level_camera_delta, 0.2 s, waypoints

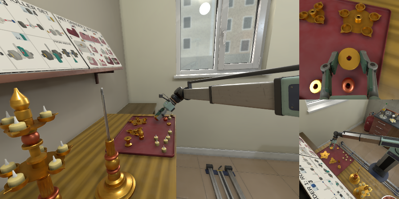R 39 360 899, -73 67 -13, -17 0 99, 48. Camera 403, -1 25 97, 100 6 0

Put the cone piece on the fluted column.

R487461462500501500490
